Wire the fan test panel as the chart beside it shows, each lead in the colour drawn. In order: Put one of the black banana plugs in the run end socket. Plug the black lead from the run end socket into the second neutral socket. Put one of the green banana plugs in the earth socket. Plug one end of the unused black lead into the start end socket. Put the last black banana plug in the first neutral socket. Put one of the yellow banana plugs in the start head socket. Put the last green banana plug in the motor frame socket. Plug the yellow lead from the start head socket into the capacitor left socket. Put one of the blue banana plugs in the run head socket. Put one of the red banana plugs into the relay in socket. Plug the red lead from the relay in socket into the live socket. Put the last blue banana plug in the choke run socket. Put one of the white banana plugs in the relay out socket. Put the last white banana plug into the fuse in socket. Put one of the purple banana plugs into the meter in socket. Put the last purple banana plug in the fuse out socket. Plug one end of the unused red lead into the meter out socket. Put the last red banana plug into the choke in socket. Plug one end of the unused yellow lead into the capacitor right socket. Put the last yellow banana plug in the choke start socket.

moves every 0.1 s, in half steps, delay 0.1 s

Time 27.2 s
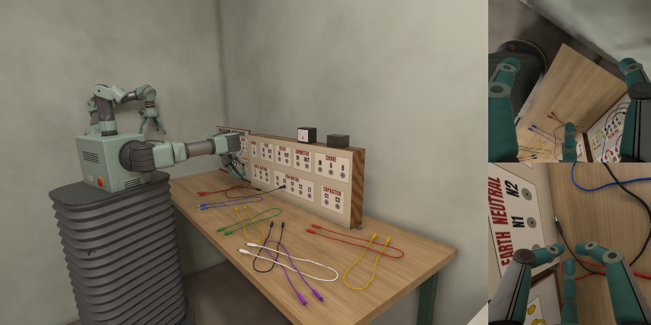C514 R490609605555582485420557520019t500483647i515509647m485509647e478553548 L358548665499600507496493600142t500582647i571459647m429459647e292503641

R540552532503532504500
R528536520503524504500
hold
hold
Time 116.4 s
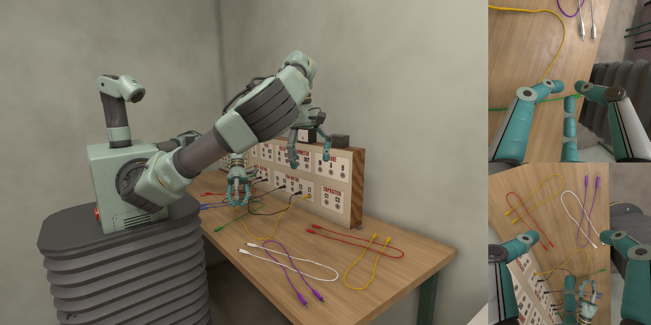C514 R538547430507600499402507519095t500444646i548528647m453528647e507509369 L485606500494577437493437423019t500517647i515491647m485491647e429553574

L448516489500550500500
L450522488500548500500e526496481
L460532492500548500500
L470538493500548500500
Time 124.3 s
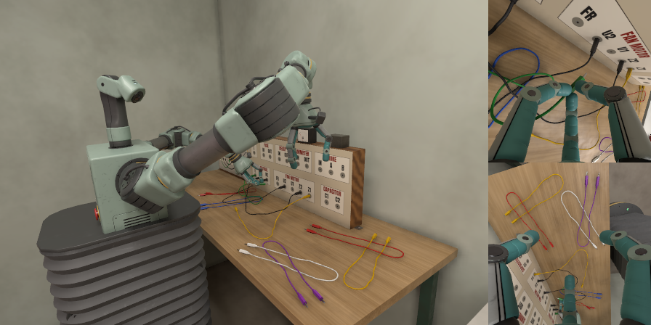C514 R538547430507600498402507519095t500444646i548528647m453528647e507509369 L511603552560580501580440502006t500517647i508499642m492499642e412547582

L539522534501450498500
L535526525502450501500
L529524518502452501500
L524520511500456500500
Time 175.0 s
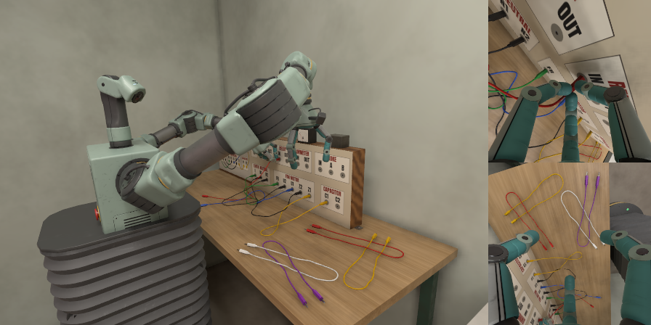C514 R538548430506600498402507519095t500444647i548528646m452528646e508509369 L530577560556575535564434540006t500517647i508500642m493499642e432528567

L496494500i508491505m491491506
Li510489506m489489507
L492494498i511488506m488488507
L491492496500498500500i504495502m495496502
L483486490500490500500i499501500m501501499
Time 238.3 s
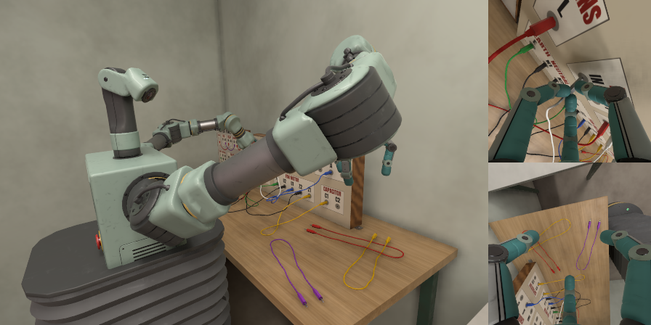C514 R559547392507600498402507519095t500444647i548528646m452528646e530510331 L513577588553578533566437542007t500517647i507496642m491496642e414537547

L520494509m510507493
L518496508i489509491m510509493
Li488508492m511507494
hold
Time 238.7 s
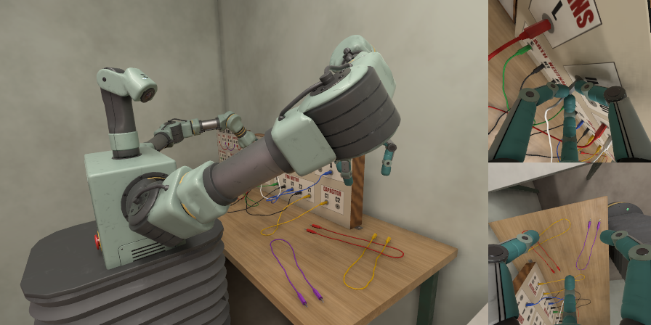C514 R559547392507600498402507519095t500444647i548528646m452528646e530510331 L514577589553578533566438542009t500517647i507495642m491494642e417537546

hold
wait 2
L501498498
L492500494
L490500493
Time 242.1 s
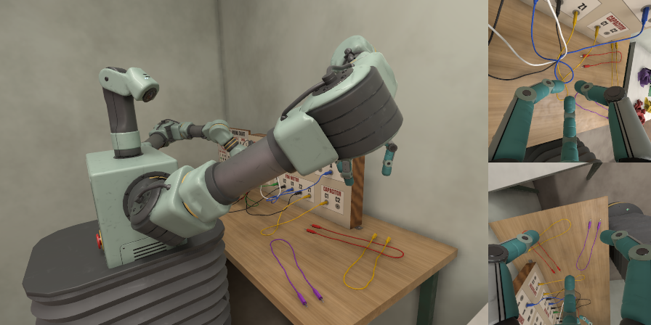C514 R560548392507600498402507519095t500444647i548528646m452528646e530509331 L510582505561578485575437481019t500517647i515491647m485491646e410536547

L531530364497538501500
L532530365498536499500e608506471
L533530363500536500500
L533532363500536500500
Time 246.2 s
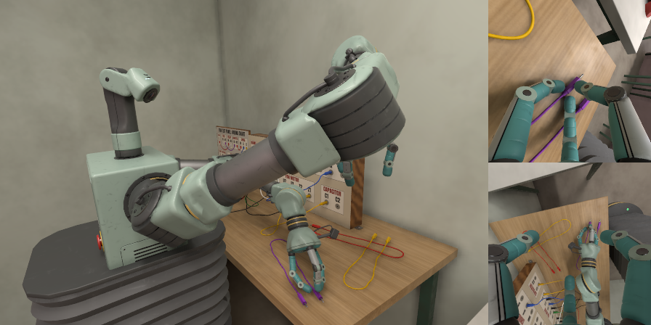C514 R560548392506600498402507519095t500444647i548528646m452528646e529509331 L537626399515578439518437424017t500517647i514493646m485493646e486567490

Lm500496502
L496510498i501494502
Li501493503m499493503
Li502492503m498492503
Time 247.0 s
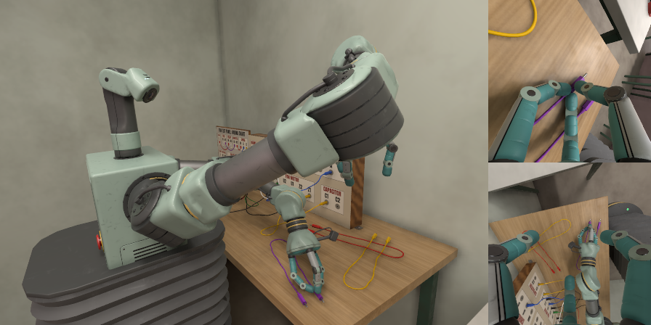C514 R560548392506600498402507519095t500444647i548528646m452528646e530510331 L537628399515578439518437424006t500517647i508499642m492499642e486568490

hold
Li490501495
Lt500498499
hold
Li490500495m510502495
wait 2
L494490504
L493482510502498501500
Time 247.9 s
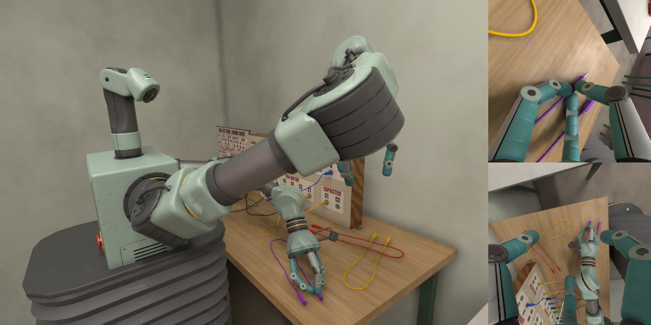C514 R560548392506600498402507519095t500444647i548528646m452528646e529509331 L537628399515577439518437425007t500518646i508500641m492500642e486568490

L487470527502490501500
L481462544500480500500
L471456566500468500500
L465450583500460500500
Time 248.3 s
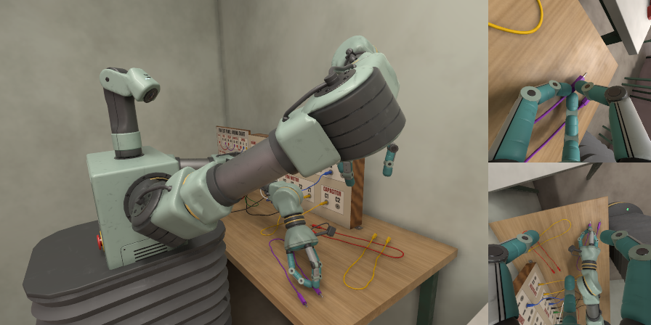C514 R560548391506600498402507519095t500444647i548528646m452528646e529509331 L536625402517578440522438425006t500517646i508499641m492500642e485565494

L460442599500456500500
L455438609500456500500
L453436615500454500500
L454436617500454500500
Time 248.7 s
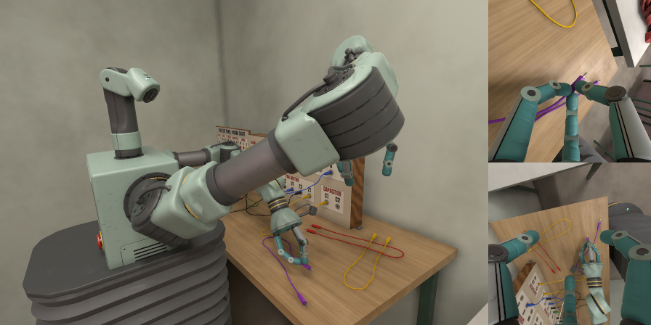C514 R560548392506600498402507519095t500444647i548528646m452528646e529509331 L531616418531578446538438432006t500517646i508499641m492500642e477556509

L454436617501454503500e423452583
L454436617501454503500e420452577
L455434616502454501500e415450573
L456438616500454500500e412456565
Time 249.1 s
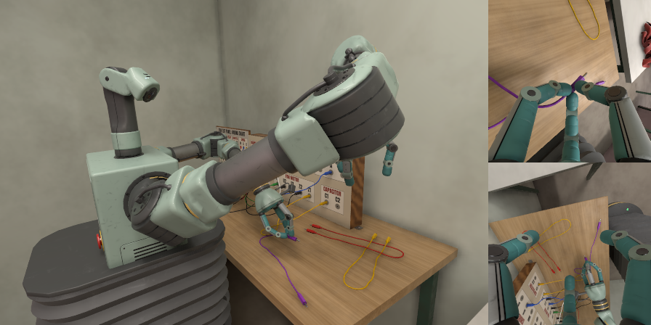C514 R560548392506600498402507519095t500444647i548528646m452528646e530509331 L524606437543578456555438444006t500517646i508499641m492500642e464548524

L458438617500454500500e408456560
L461438621500454500500
L467438622502454501500
L473440624501454503500
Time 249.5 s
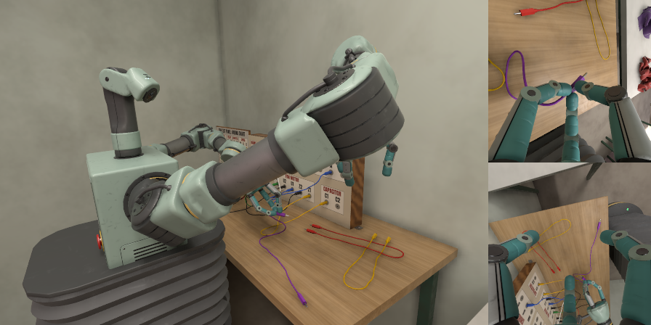C514 R560548392506600498402507519095t500444647i548528646m452528646e530510331 L518596457554578469567438460006t500517646i508499641m492500642e449541535

L482442624501456503500
L489446627499456502500
L502446627500454500500e431470521
L511448627500454500500
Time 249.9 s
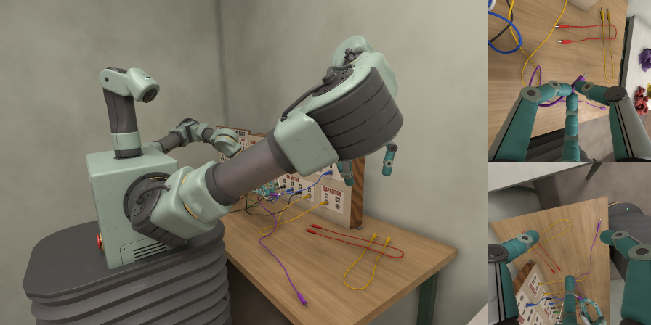C514 R560548392506600498402507519095t500444647i548528646m452528646e529510331 L515587478559579483576439478006t500517646i508499641m492500642e434535541

L523446626502454501500
L532446621502454501500
L544446618502454501500
L555450614500454500500
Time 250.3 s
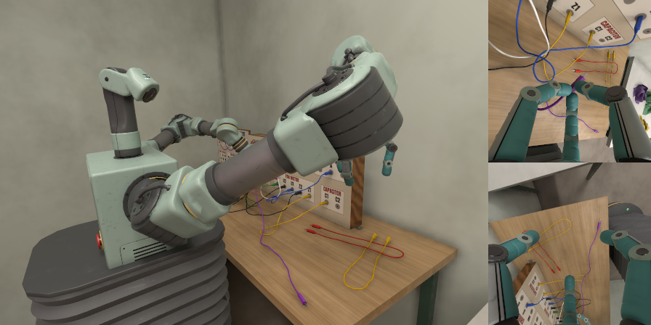C514 R560548392507600498402507519095t500444647i548528646m452528646e530510331 L519578499561579499579439499006t500517646i508499642m492500642e427531543

L565460610500454500500
L573476603500454500500
L573500585502454501500
L566520562502454501500
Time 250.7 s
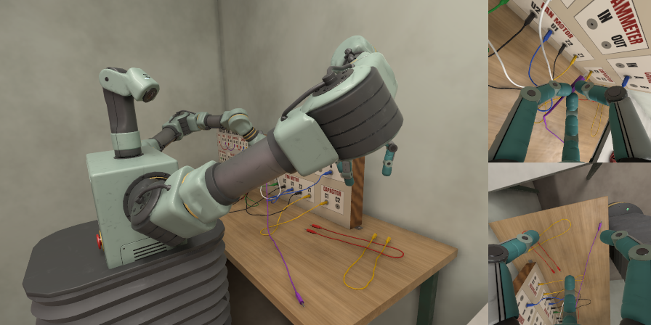C514 R560548392507600498402507519095t500444647i548528646m452528646e530510331 L529572518559580514577440520006t500517646i508499642m492500642e431528540

L554528541502458501500
L539524525501464498500
L523516513501476498500
hold
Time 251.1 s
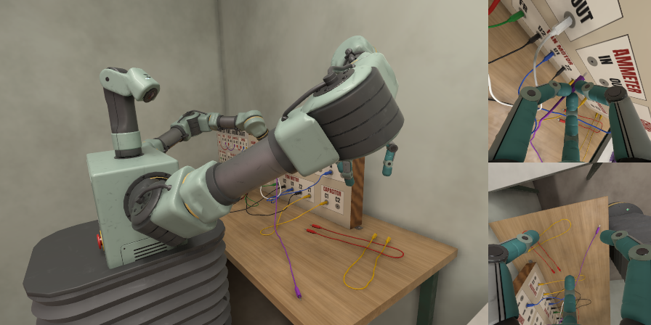C514 R560548392506600498402507519095t500444647i548528646m452528646e529509331 L539576527553580528571440537006t500517646i508499642m492500642e441528536

hold
L497498501
hold
hold
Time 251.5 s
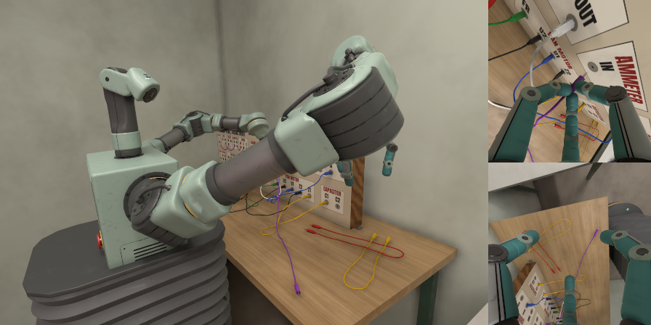C514 R560548392506600498402507519095t500444647i548528646m452528646e529509331 L540577528552580531568440541006t500517646i508499642m492500642e444528535

hold
hold
hold
L496498498
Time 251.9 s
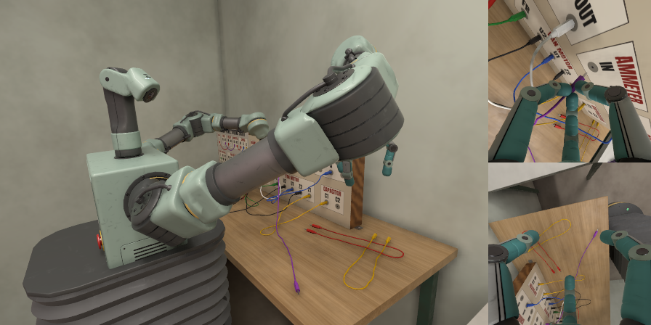C514 R560548392506600498402507519095t500444647i548528646m452528646e529510331 L541577528552580531568440541006t500517646i508499642m492500642e444528535

hold
hold
L504500506503502495500e503502499
L510504511504504491500
L514504513504504491500
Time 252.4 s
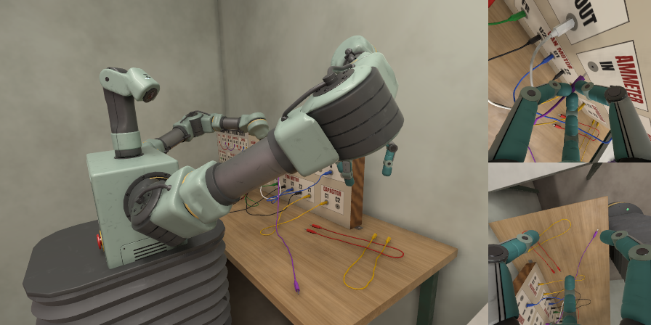C514 R560548392506600498402507519095t500444647i548528646m452528646e529510331 L541577528552579531568439541006t500517646i508499642m492500642e444528535

L513502510
L511498510
L512496508
L512496508
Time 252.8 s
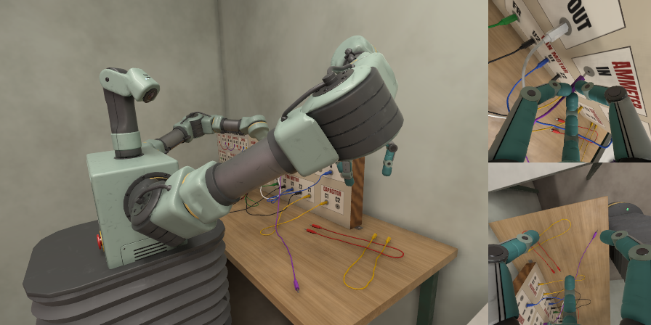C514 R560548392506600498402507519095t500444647i548528646m452528646e529510331 L543578530556577532567436538006t500517646i508499642m492500642e444530535

L512494508
L513494510
L516492514
L517494515
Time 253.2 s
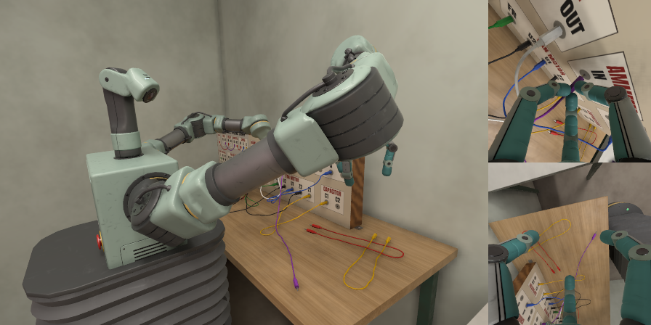C514 R560548392507600498402507519095t500444647i548528646m452528646e529510331 L545577531556577532566436538006t500517646i508498642m492499642e445530534

L517492515
L517494515i490504494m510506494
L517496517i490506494
L514498513m510509493
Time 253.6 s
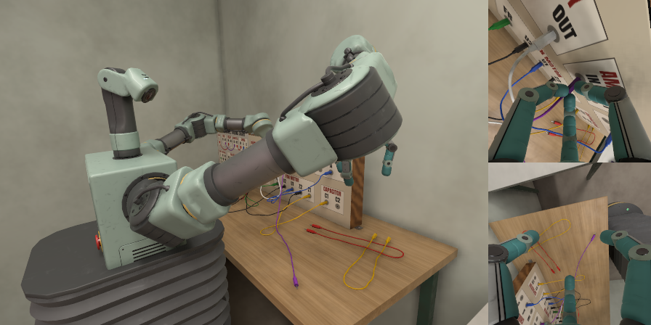C514 R559547391507600498402507519095t500444647i548528646m452528646e530510331 L547576532555577531567436539008t500516646i508495642m492495643e447530533

L510496511
L508496511504500497500
hold
hold
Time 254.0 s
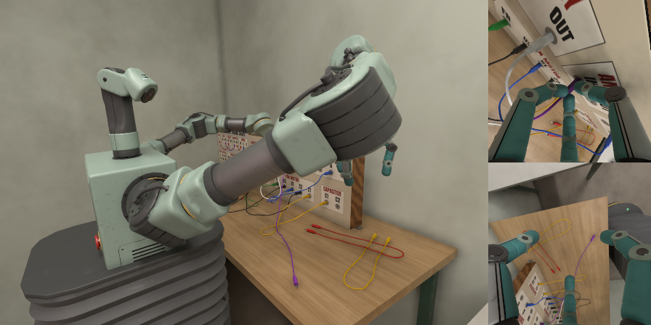C514 R560547391507600498402507519095t500444647i548528646m452528646e530510331 L548577533555577531567437539008t500516646i508493642m492494643e448530533

hold
L498498504
L490500498
L489500495
hold
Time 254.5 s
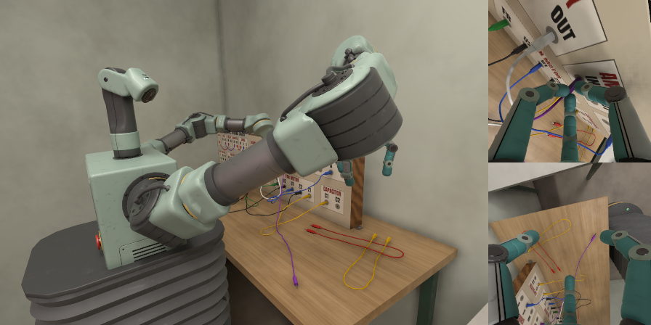C514 R560548392506600498402507519095t500444647i548528646m452528646e530510331 L547577533555577532567436538007t500516646i508496642m492497643e447530533

hold
hold
hold
hold
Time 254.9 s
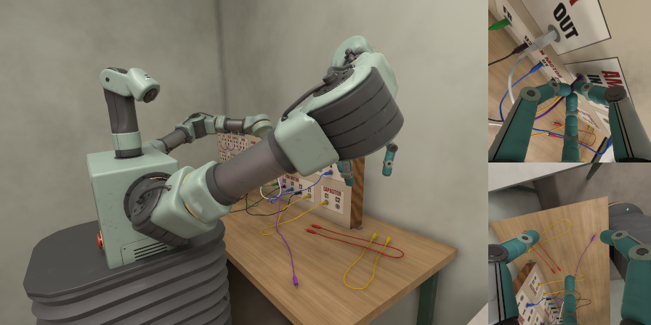C514 R560548392506600498402507519095t500444647i548528646m452528646e530510331 L547577532556577532567436538006t500516646i508498642m492499642e446530534

Lm510504494
Lt500501501i508492506m492491505
L496494500i510490506m490489506
L492494498i511490506m490488506
L491494496i504497502m496496502
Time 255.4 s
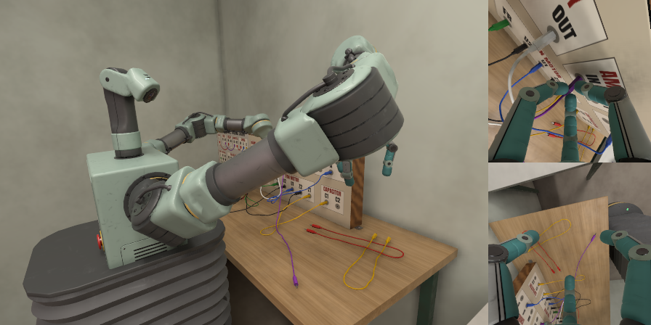C514 R560548392506600498402507519095t500444647i548528646m452528646e529510331 L547577532556576532566435538014t500517647i513493646m487493646e446530534

L484488492500506500500i499501500m501501500
L476480486500516500500i497502499m502503499
L462472478500528500500i498502499
L448464465500538500500
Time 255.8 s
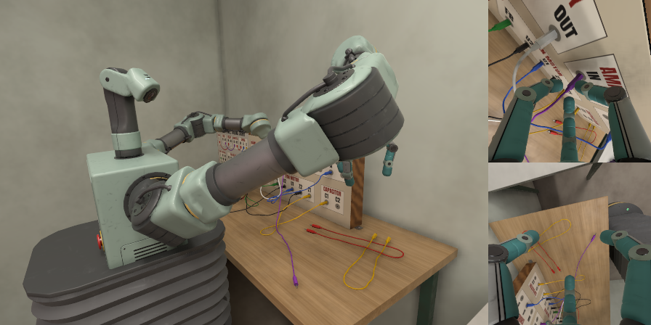C514 R560548392506600498402507519095t500444647i548528646m452528646e529510331 L545575531557576531567435536021t500517647i516490648m484490648e444529535

L442468444498544499500m501501499
L444482423497546501500
L451500406499548502500
L459510399499548502500
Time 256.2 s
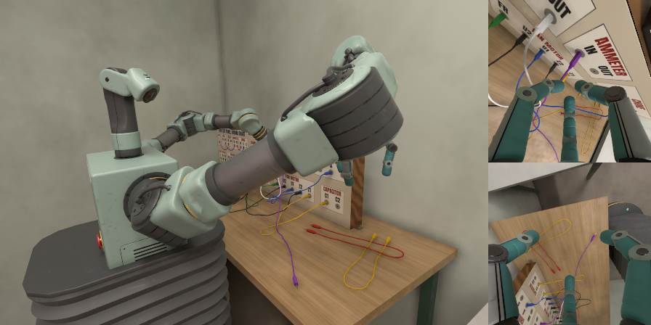C514 R560548392506600498402507519095t500444647i548528646m452528646e529510331 L537571523562576517574436520019t500517647i515491647m485491647e435528539

L463520394500548500500
L468524394500548500500
L471528393500548500500
L473528392499550502500e516516499
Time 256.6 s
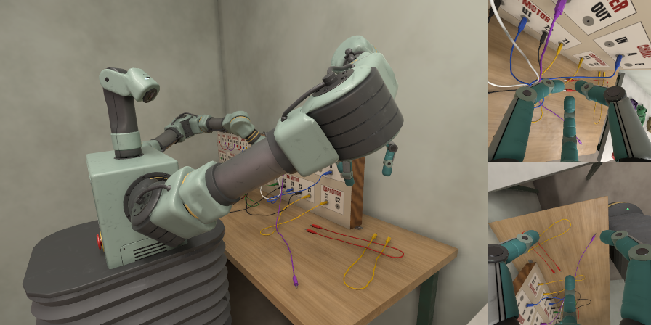C514 R560548392506600498402507519095t500444647i548528646m452528646e529510331 L531574506564577500577436499019t500517647i515491647m485491646e432531541

L476530391499550502500e524518496
L480532391499550502500e529518494
L485534391498548499500
L488536393498548499500
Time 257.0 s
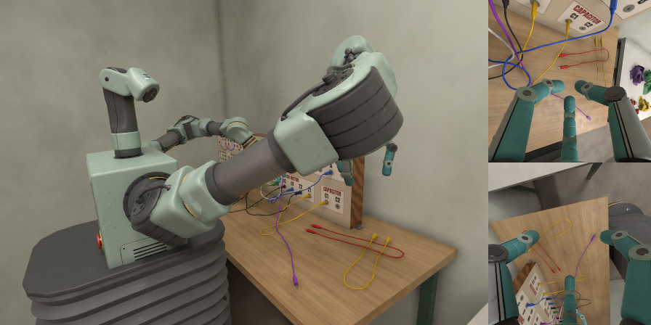C514 R560548392507600498402507519095t500444647i548528646m452528646e530509331 L527579487561577482574436478019t500517647i515491647m485491646e435533540

L493538393500548500500
L495540394500548500500
L497540393500548500500
L499540394500548500500
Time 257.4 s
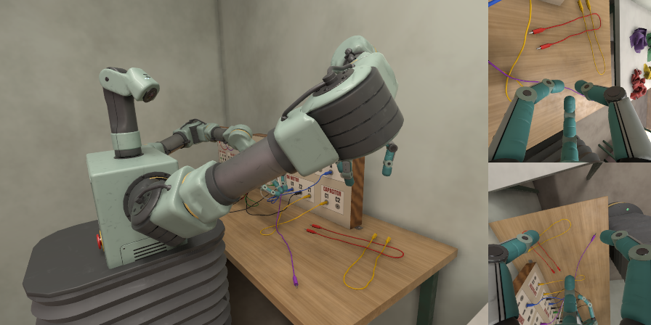C514 R560548392506600498402507519095t500444647i548528646m452528646e530510331 L526585469554577466565437459019t500517647i515491647m485491646e443538538

L501540394500548500500
L503542395500548500500
L502542393498548499500
L502542393498548499500
